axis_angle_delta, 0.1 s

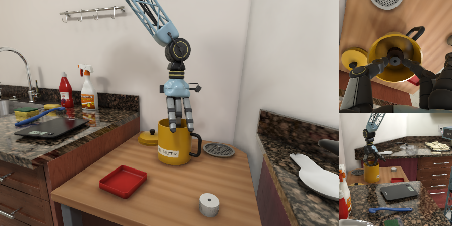R 551 -564 159, -4 -1 -100, -99 -12 4, 35, tips 0 -30 176, 30 124 157, 0 28 178, -30 124 157. Camera -112 -523 368, 97 -2 -25, -2 -100 3

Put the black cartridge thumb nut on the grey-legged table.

position: 0.0 0.0 -0.1; rotation: 0.01 0.02 -1.00 22.8; gripper: 3.5; thumb: 0.0 0.0 0.0; index: 0.0 -0.1 0.1; middle: 0.0 0.1 0.0; ring: 0.0 0.0 0.0
